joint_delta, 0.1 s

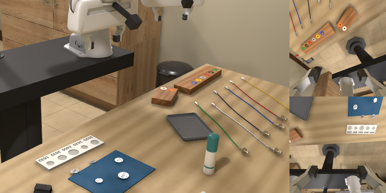R joints 13 11 5 109 -1 60 18, 636 -177 242, 0 0 -100, 0 -100 0, 80. L joints 9 1 10 123 0 57 -10, 570 186 234, -1 0 -100, -48 -88 0, 80. Camera 1353 -901 560, -57 71 -41, 76 65 7

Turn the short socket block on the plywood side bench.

R500500500499500501500500 L510569512466485462430500
